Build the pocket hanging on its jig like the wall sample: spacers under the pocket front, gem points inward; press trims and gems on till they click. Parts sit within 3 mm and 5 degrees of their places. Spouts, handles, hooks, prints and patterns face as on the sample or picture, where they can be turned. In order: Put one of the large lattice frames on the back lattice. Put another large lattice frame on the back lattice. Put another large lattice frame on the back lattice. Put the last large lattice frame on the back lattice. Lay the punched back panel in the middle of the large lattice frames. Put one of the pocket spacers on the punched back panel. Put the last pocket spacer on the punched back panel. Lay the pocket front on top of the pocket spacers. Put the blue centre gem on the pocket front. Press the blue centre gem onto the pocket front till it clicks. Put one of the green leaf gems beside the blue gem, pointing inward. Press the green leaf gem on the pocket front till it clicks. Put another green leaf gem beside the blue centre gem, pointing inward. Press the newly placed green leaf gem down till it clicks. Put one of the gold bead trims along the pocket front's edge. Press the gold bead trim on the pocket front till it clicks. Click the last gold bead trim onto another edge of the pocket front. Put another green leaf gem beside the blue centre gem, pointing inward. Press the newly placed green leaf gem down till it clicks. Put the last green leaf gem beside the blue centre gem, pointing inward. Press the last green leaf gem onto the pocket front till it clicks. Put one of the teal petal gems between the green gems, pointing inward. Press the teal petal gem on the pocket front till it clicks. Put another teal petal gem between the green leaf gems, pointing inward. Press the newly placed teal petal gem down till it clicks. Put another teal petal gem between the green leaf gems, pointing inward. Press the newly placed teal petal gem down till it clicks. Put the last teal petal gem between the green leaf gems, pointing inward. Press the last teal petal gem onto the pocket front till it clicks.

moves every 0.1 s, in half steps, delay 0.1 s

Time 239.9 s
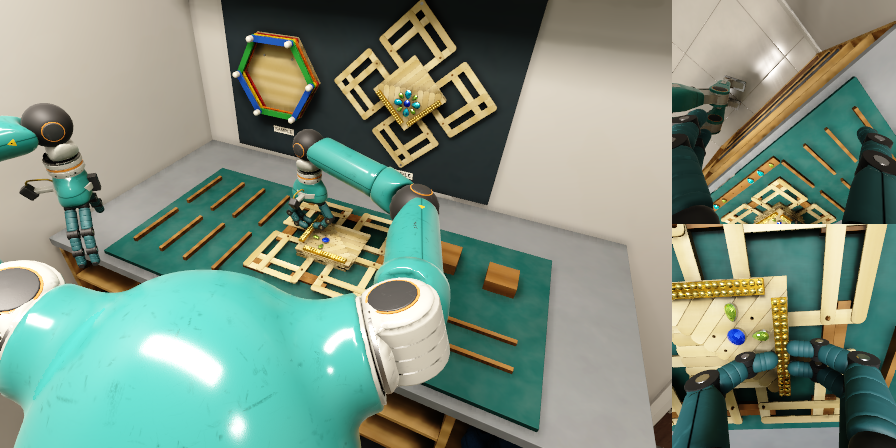C537 R488665460502600499409502541008t500486629i512511631m488511630e541611409 L382631410500600500468500595126t500588638i512414639m488413639e333576354

R504504503497500504500
hold
R500504500
R500508500
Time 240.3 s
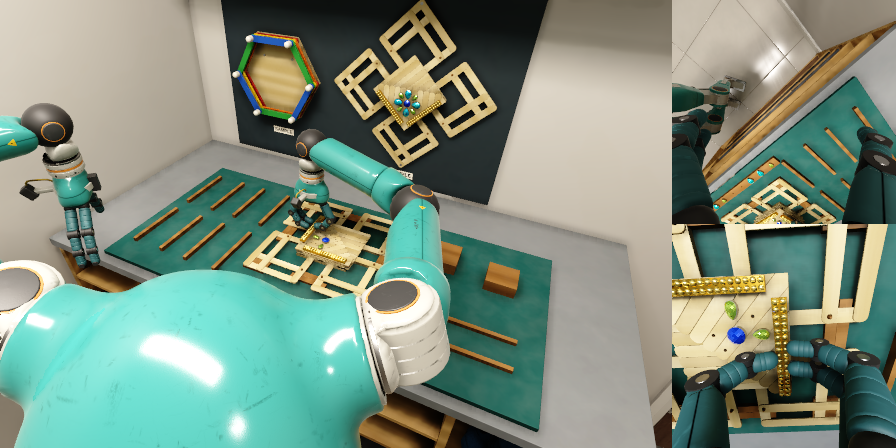C537 R489665461500600497409501541008t500486629i512511631m488511630e541611409 L382631410500600500468500595126t500588638i512414639m488413639e333576354

R500510500
R500510500
R500506500
hold
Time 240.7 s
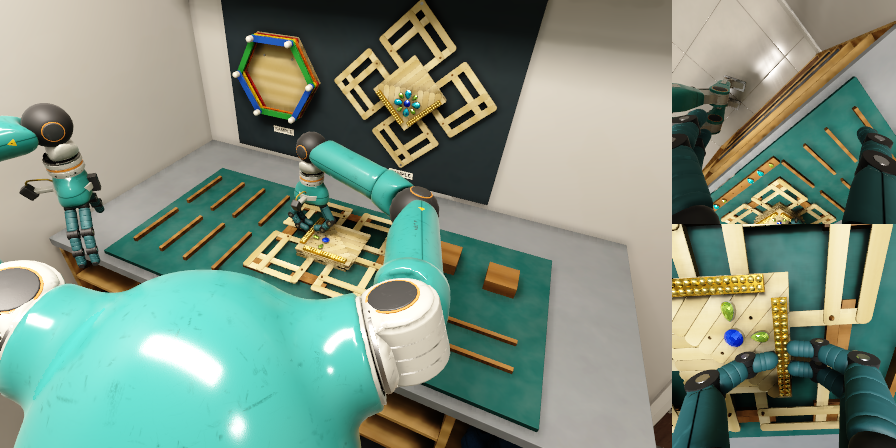C537 R489667461500600497409501541008t500486629i512511631m488511630e541612409 L382631410500600500468500595126t500588638i512414639m488413639e333576354

hold
R500506500t500507497i500494497m500495498
Rt500510495i500492496m500492497
R502510499t500511494m500492496
R502514499i500491495
R501518502
R501524502
R502528499
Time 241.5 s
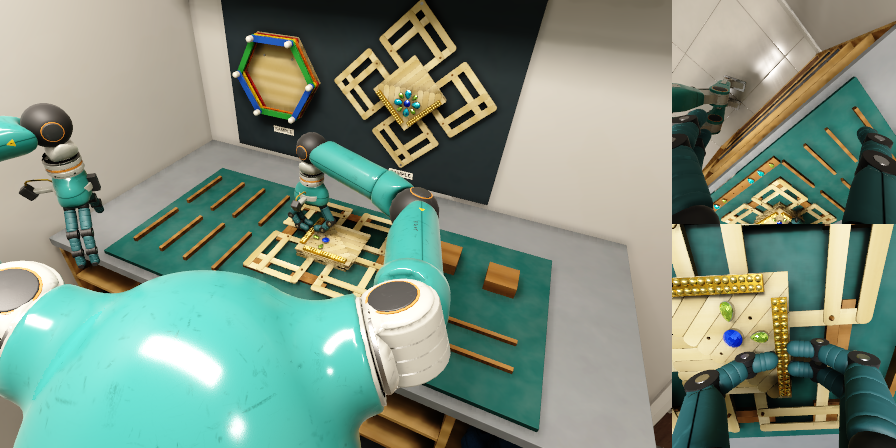C537 R489667461500600498409501541008t500485629i512511630m488511630e541612409 L382631410500600500468500595126t500588638i512414639m488413639e333576354

R502530499
R502534499
R502538499
R501502502
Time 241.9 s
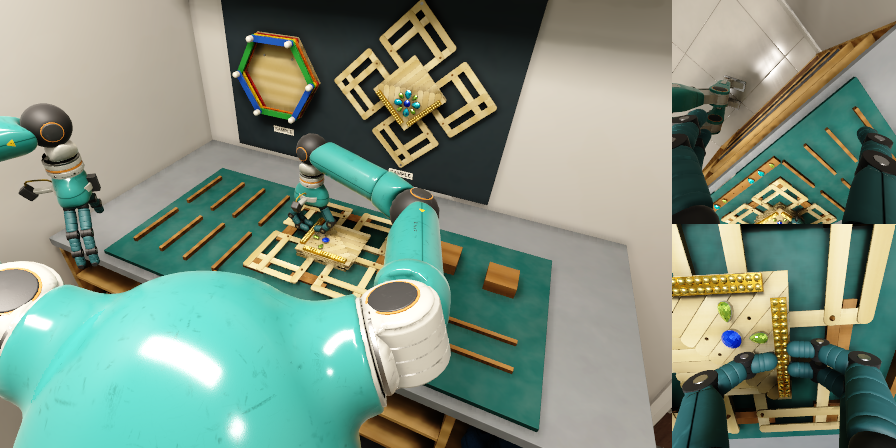C537 R489668461500600499409500541009t500485628i512511629m488511629e541613409 L382631409500600500468500595126t500588638i512414639m488413639e333576354

L500502504
hold
hold
hold
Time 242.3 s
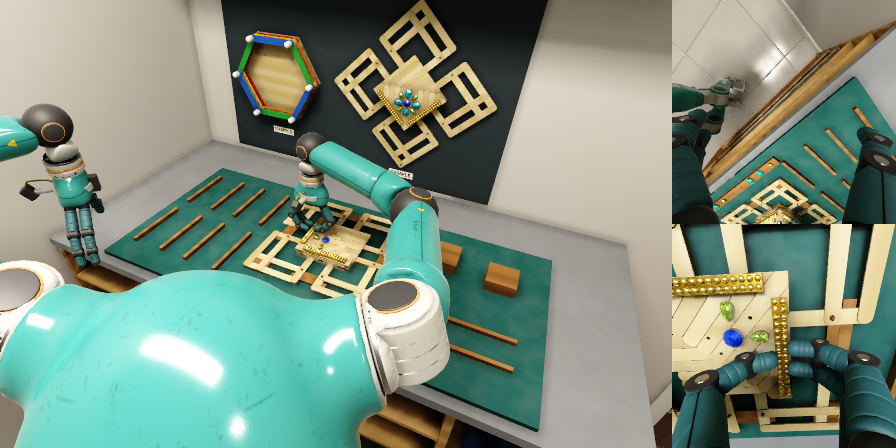C537 R489667461500600498409501541008t500486629i512511630m488511630e541613409 L382631410500600500468500595126t500588638i512414639m488413639e333577354

hold
R500502500
R500500500t500508496i500493497m500493497
Rt500503499i500497499m500498499
R500500500t500499500i500501500m500501500
Rt500497500i500502500m500502500
Rt500496500i500504500m500504500
Rt500493500i500508500m500508500
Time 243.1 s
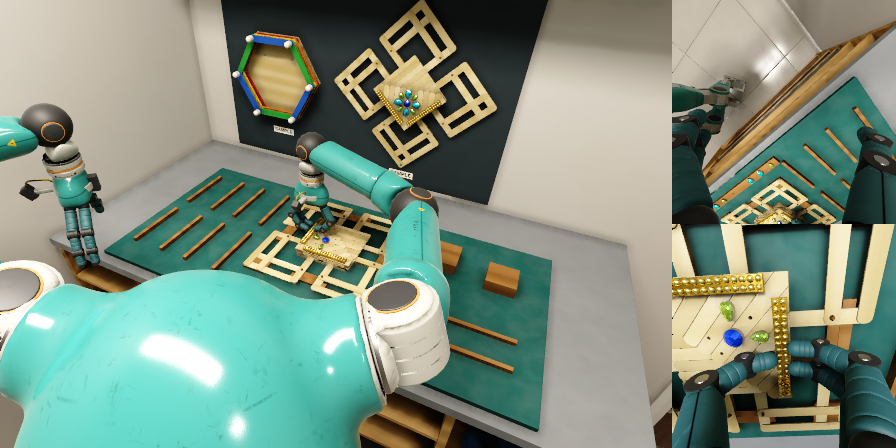C537 R489667461500600497409501541010t500484629i512512631m488512630e541613409 L382631410500600500468500595126t500588638i512414639m488413639e333576354

Rt500496500
hold
hold
hold
